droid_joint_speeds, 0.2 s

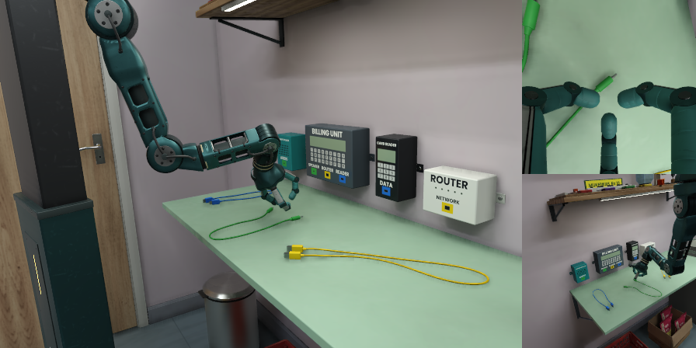R joints 32 9 92 36 -100 39, 487 -147 56, 53 -13 -84, 20 -94 27, 24, tips 0 -20 136, 17 10 137, -17 10 136. Torso joints 812. Base. Camera -340 -998 420, 63 74 -22, 75 -66 -6

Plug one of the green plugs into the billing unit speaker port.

[-0.08, 0.16, -0.59, -0.08, 0.43, -0.17, 0.84, 0.000, 0.000, 0.000, 0.000, 0.000, 0.000, 0.000, 0.000, 0.000, 0.000, 0.000, 0.000, 0.00]
